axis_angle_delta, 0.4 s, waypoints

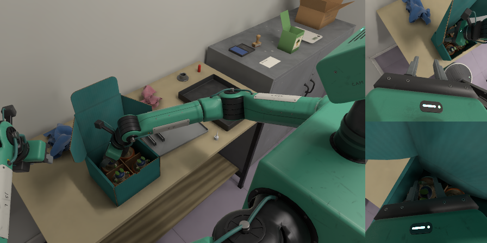R 689 211 96, 39 35 -85, 67 -74 0, 37. L 626 415 311, 35 -33 -88, -63 -78 4, 40. Base. Camera 31 467 906, 52 -52 -68, -68 -74 4

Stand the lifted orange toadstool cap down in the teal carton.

right position: 0.0 0.0 -0.1; rotation: -0.78 0.62 -0.08 0.1; gripper: 3.1
left position: 0.0 0.0 0.0
base: 0.0 0.0 0.0
